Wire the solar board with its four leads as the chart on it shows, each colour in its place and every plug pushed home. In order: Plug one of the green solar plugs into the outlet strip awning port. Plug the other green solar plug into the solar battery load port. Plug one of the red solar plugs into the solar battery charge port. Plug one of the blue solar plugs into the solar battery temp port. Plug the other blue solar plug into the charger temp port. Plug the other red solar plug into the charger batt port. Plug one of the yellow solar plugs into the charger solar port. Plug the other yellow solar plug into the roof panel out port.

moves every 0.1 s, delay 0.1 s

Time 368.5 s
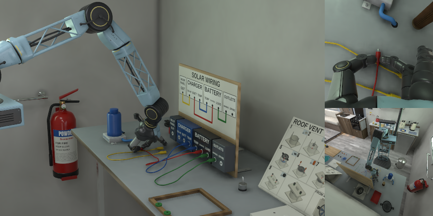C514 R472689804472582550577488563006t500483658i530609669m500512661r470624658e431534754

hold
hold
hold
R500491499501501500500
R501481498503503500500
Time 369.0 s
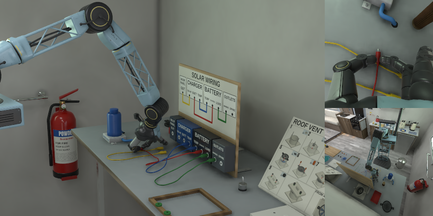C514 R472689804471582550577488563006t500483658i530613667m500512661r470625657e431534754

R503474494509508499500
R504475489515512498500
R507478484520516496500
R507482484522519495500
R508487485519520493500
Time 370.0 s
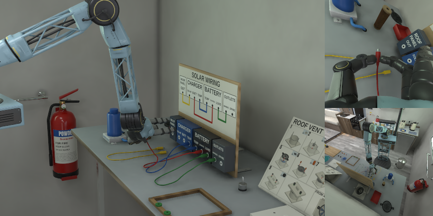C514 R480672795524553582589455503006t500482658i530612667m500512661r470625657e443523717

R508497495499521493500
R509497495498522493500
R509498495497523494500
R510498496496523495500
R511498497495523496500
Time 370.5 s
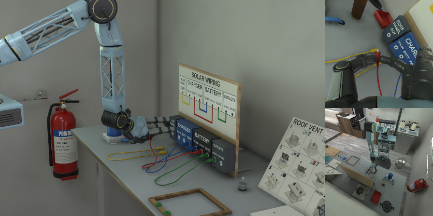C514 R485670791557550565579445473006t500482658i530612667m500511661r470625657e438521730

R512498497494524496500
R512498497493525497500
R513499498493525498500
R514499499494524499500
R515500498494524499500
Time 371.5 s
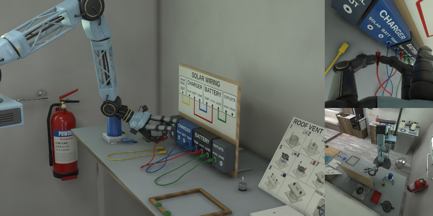C514 R502671787582556493539435435006t500482658i530612667m500511661r470625657e425524756

R517505504497513505500
R513505504498509504500
R510504503499505503500
R507504502499503502500
R504502502
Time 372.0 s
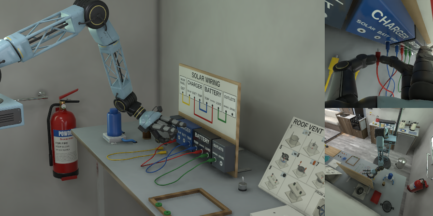C514 R509674788575562476532435431006t500482659i530612667m500511661r470625657e427530757

R501501501
hold
hold
R501499500500500501500
R503499501499502503500
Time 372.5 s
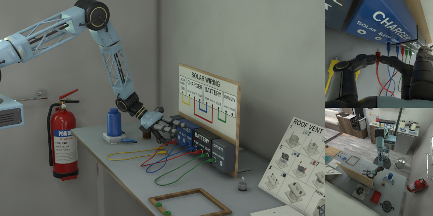C514 R509675788575562475531434431006t500482659i530612667m500511661r470625657e428530757

R505499502498504505500
R508500504497505506500
R510500506497505506500
R511500505498504505500
R509500504
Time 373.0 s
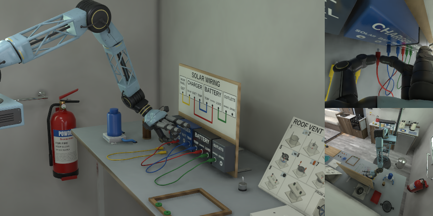C514 R513674790567567468532434432006t500482659i530612667m500511661r470625657e430534756

R508500503
R506499504
R506500503
R506500503
R507500503i500504497
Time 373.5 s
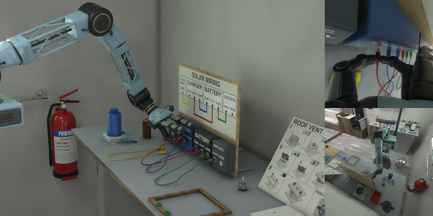C514 R516675792566568467533435432006t500482659i530612667m500511661r470625657e431536756

R507499503
R506500502
hold
Ri500503497
Ri500503497
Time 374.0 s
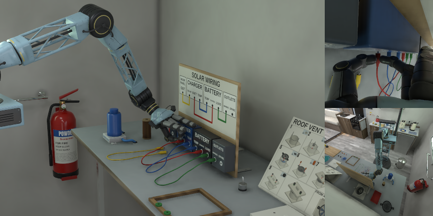C514 R518675793566568467533435432006t500482659i530615666m500511661r470625657e432537756

hold
Rt500508496i500503497m500488493
R501499500t500503499i500503498m500496498
Rt500499500i500502499m500501500
hold
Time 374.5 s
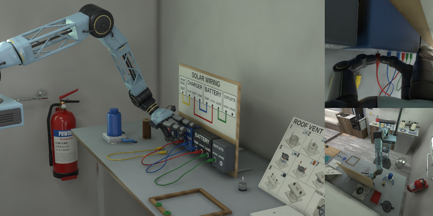C514 R518675793566568467533435432006t500482659i530613667m500511661r470625657e432537756

Rt500499500m500502500
Rt500498500m500502500
Rt500496500i500502499m500504500
Rt500494500i500506495m500508500
Rt500495499i500508494m500508499
Rt500497499i500505496
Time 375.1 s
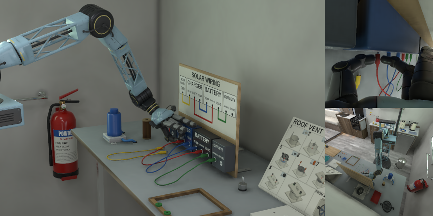C514 R518675793566567467533435432016t500478659i530616665m500517661r470625657e432537756

Rt500500499i500505496
R499500500i500505496m500501500
R497500498501498498500
R495501497502496496500i500503497
R492502494504493493500
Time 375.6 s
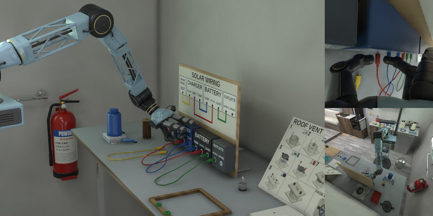C514 R518675792568567468533435432021t500477657i530622659m500521660r470625657e431536756

R491504493505491490500i500503497
R490504492506490488500i500504496
R490504492506489487500
R492505493506489488500
R494505495505491491500
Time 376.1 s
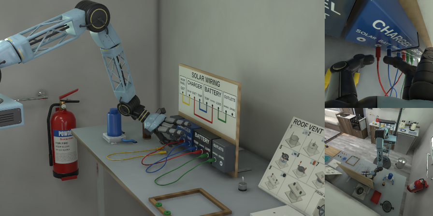C514 R514676789583555487532435431021t500477658i530622660m500521660r470625657e428533759

R498503497503495495500
hold
hold
R500500500500500499500
hold
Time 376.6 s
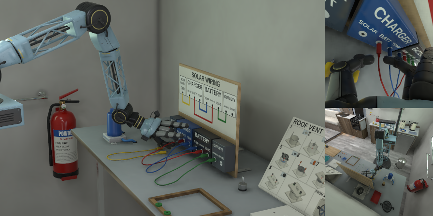C514 R513677789587550494533436431021t500477658i530622660m500521660r470625657e428534758

hold
Rt500502500i500503497m500498500
R501499500t500505500m500495500
hold
Rm500495500
Rt500503500m500495500
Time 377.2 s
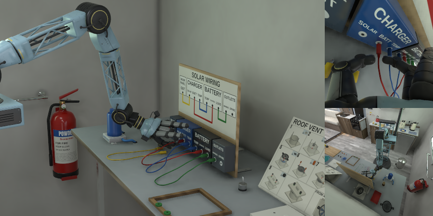C514 R513677789587549494532435431013t500480658i530621660m500517660r470625657e428535758

R501499501t500503500m500495500
R502499502t500503500m500495500
R504499502t500504500m500495500
R505500502t500504500m500495500
R506499502t500501499m500497498
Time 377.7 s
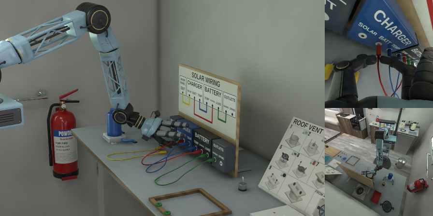C514 R514677789587549495532436431004t500484658i530621660m500511660r470625657e429535759

R508498503t500503499i500501499m500495497r500498502
R510498503m500494497r500496503
R511499503t500503499i500499500r500496504
R510499502
R509499502i500501499r500495504
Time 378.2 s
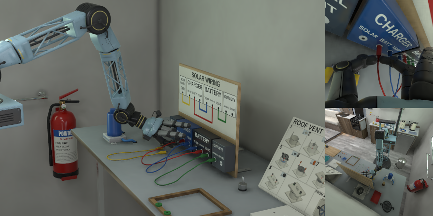C514 R515677790587549495533436431004t500484657i530618663m500511659r470621660e429535759

Rr500497503
hold
Rm500495499r500498501
Ri500505496r500499500
R506499500t500501501m500499500r500501499
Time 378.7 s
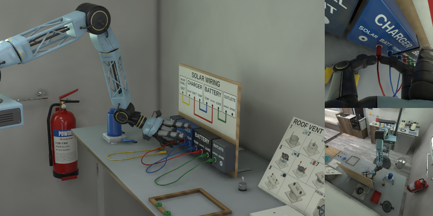C514 R515677790587549495533436431004t500483656i530616664m500511659r470616664e429535759

R504499499t500496501i500505496m500506501r500506495
R503500499t500492501i500505496m500511501r500508494
R502500499t500491501i500505496m500512501
R500500499t500494501m500513503
Rm500505501
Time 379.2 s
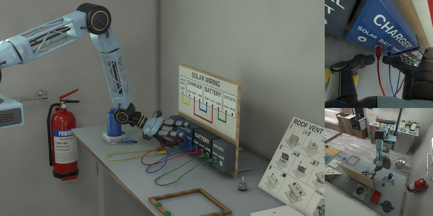C514 R516677790587549495532436431023t500476657i530623658m500522660r470625657e429535759

Rm500501500
hold
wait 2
R494493503t500498500m500501500
R485486506501500501500
R473480508502502502500
